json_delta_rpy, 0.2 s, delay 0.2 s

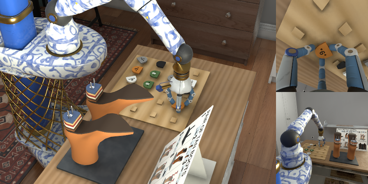R 626 -80 27, 1 0 -100, -18 98 0, 45, tips 0 -30 146, 27 16 146, -26 15 146. Base. Camera 882 -1193 1100, -27 70 -66, 94 35 -2

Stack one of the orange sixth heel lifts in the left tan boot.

{"arm": {"position": {"x": -0.3, "y": -0.4, "z": 5.3}, "rotation": {"roll": 0.0, "pitch": 0.0, "yaw": -1.0}, "grip": 0.19, "thumb": {"thumb_x": 0.0, "thumb_y": 2.1, "thumb_z": -0.4}, "index": {"index_x": -1.2, "index_y": -1.1, "index_z": -0.8}, "middle": {"middle_x": 0.8, "middle_y": -0.4, "middle_z": -0.7}}}
